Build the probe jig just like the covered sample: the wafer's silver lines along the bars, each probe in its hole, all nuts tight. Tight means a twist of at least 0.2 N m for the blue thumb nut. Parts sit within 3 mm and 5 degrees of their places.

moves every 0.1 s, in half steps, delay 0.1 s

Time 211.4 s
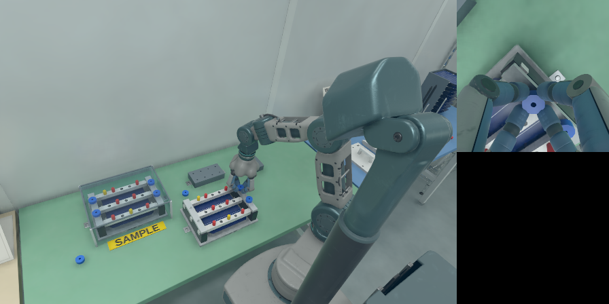C540 R533708446500600500537500407021t500481657i520500657m500521657r480500657e578605404

R498502500500624500500
R498500500500624500500
R498500500500624500500
R498500500500624500500
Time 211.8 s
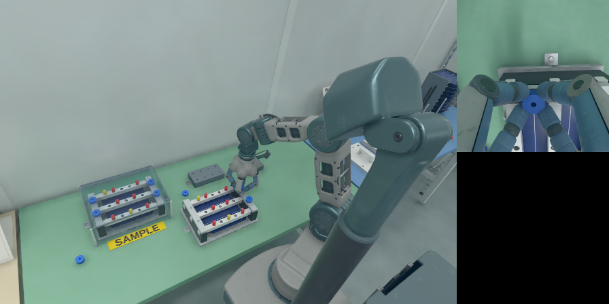C540 R533708446500600500451500413021t500481657i520500657m500521657r480500657e578605404

R498500500500622500500
R498500502500622500500
R498500502500624500500
R496500502500624500500
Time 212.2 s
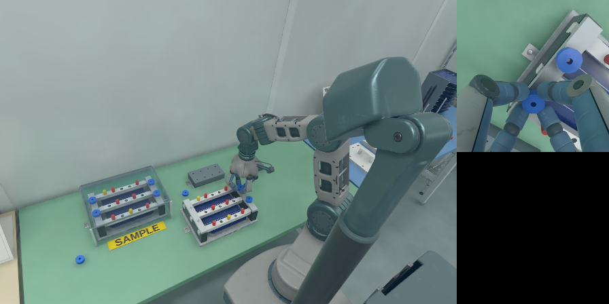C540 R533708446501600500401501484021t500481657i520500657m500521657r480500657e577604404

R496500502500624500500
R496500502500624502500
R498500502500624502500
R498500502500622500500e514520496
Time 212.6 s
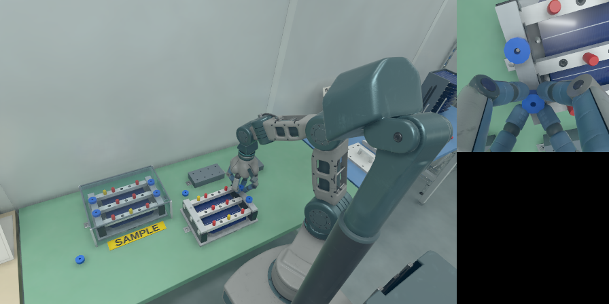C540 R533708446500600500426500567021t500480657i520500657m500520657r480500657e577604404

R496500502500624500500
R498500502502624502500
R497502504500624500500
R498500502500624500500
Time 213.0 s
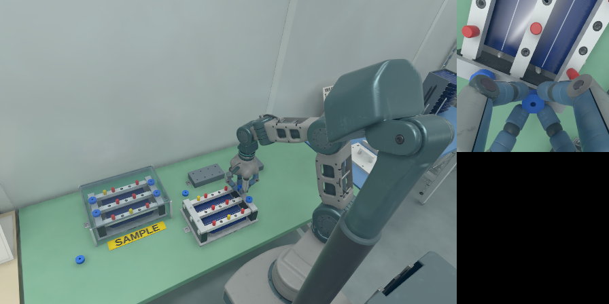C540 R533708446501600500507500600021t500480657i520500657m500520657r480500657e578606404

R498500502500624502500
R498500502502622502500
R498500502502622500500
R498500502500624500500
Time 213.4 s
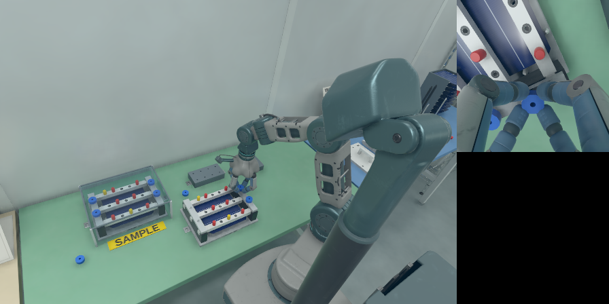C540 R533708446500600500582500557021t500481657i520500657m500520657r480500657e578605404

R498500502500624500500
R500500502500624500500
R500500502500616500500
R500500502500574500500
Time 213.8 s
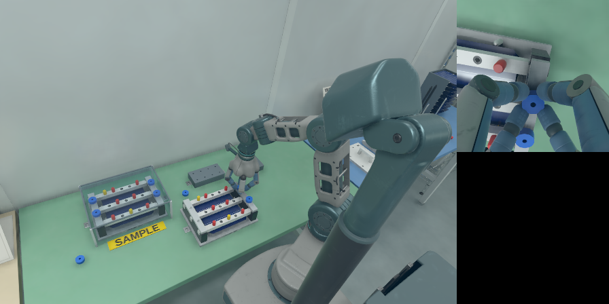C540 R533708446500600500598500482021t500481657i520500657m500521657r480500657e577605404

hold
R498500502502504500500
hold
hold
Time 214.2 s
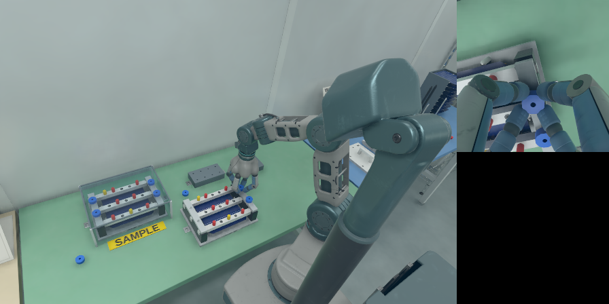C540 R533708446500600500587500451021t500481657i520500657m500521657r480500657e577605404

Rt500503499i496500498m500496498r504500498
R500500502500490500500t500499500i499500500m500499500r499500500
R500498502500448500500t500498500i502500500m500502500r498500500
R500496500500404500500t500496500i504500500m500504500r496500500
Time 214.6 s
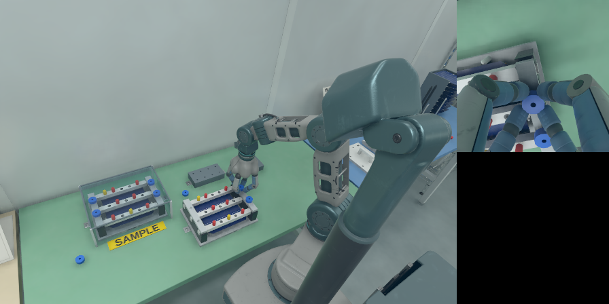C540 R533708446500600500590500457023t500480657i520500657m500522658r478500658e577605404

R500496500500380500500t500494500i506500500m500505500r495500500
R500498500500376500500m500505500
R500500500500376500500m500502500r498500500
R500500500500378500500
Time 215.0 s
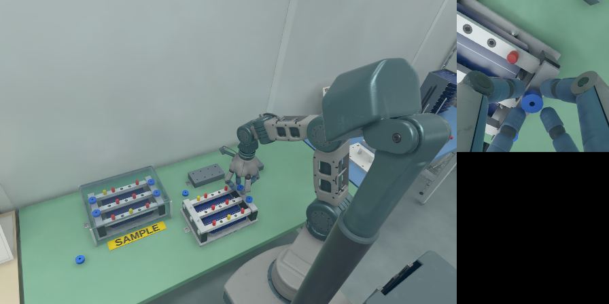C540 R533708446500600500592500539034t500474657i526500657m500527658r474500658e578604404

R500500500500378500500
R500500500500376500500
R500500500500376500500
R500500500500376498500e504506498
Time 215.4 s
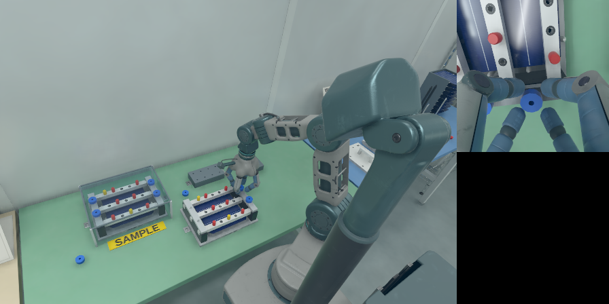C540 R533708446500600500516500599034t500474657i526500657m500527658r473500658e578604404

R500500498500376498500
R500500498500378500500
R498500500500378500500
R500500502500378500500
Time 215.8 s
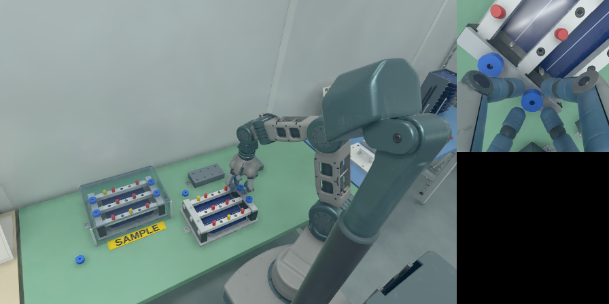C540 R533708446500600500433500574034t500474657i526500657m500527658r473500658e578605404

R500498500500376500500
R500500500500376500500
R500500500500376498500
R500500500500378500500
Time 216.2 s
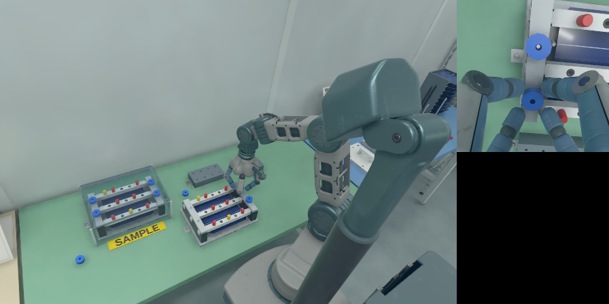C540 R533708446500600500400500504034t500474657i526500657m500527658r473500658e578605404

R500500500500378500500
R500500500502376500500
R500502500502376500500
R500502498500378500500e502506500
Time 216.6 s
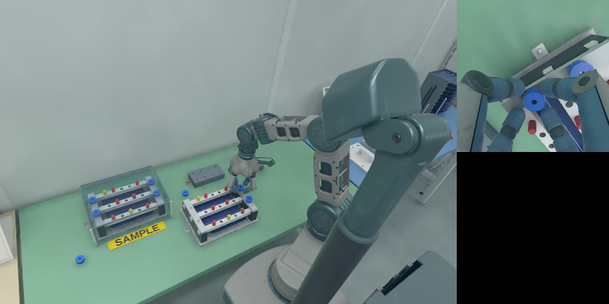C540 R533708446500600500434500424034t500474657i526500657m500527658r473500658e578605404

R500502500500378500500
R500500500500376500500
R500500500500376500500
R500500500500386500500
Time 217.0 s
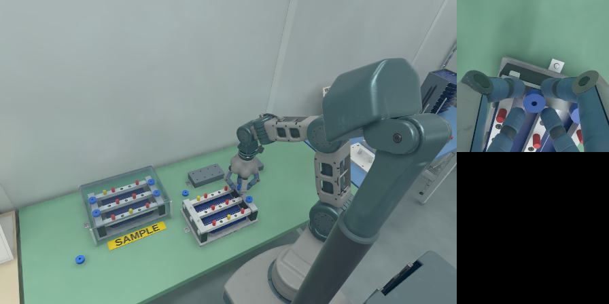C540 R532708446500600500518500402034t500474657i526500657m500527658r473500658e578605404

R500500500500428500500
R500500500502472500500
hold
hold
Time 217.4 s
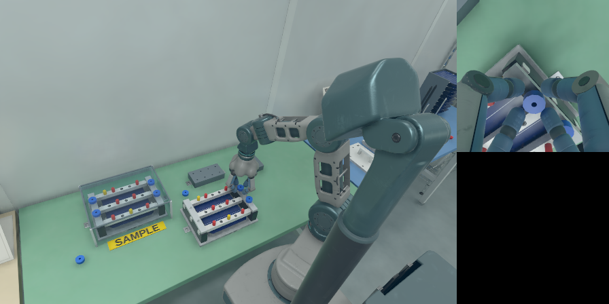C540 R533708446500600500558500419034t500474657i526500657m500527658r473500658e578605404

hold
Rt500510500i495500500m500489500r505500500
hold
Rt500505500i495500500m500494500r505500500
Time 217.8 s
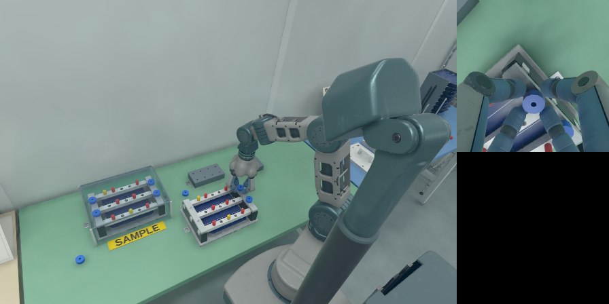C540 R533708446500600500558500419025t500478658i524500657m500523658r475500658e578605404

Ri495500500m500500499r505500500
Ri495500500r505500500
Rt500506497i494500497m500490495r506500497
Rt500514493i483500490m500477489r517500490
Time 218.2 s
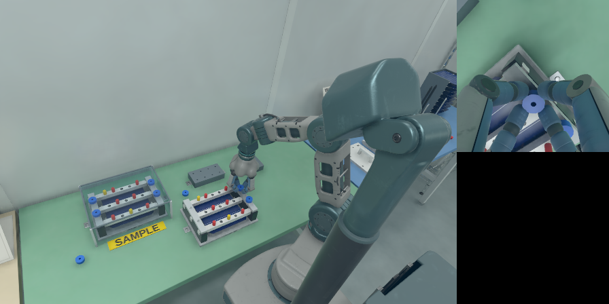C540 R533708446500600500558500418024t500480658i521500658m500523658r479500658e578605404

Rt500521489i472500482m500467481r528500482
R500498500500526500500t500522488i469500480m500465479r531500480
R500498500500574500500i470500481r530500481
R498498500500610502500
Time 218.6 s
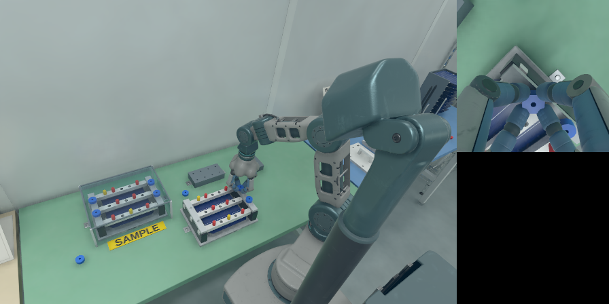C540 R533708446500600500546500411019t500482657i519500657m500520658r481500657e578605404

R498498500500622502500e506504497
R498498500500622500500
R498498500500622500500
R498498500500624500500
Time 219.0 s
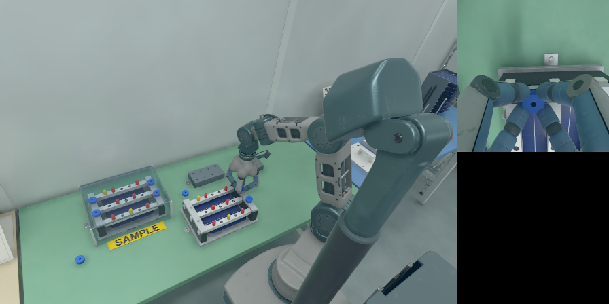C540 R533708446500600500451500413019t500482657i519500657m500520658r481500657e578605404

R498498500500624500500
R496498500500624500500
R496498500500624500500
R496498502500622500500
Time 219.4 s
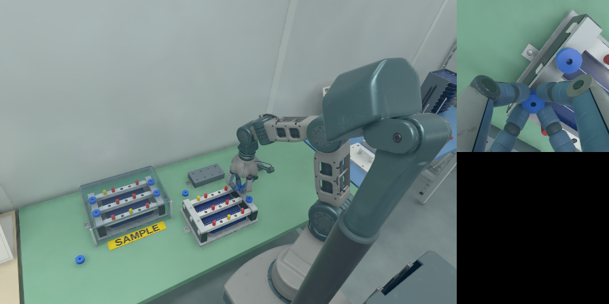C540 R533708446501600500404500473019t500482657i519500657m500520658r481500657e578605404

R496498502500622500500
R496498502502624500500e502502498
R496498502502624500500
R496498502500624502500
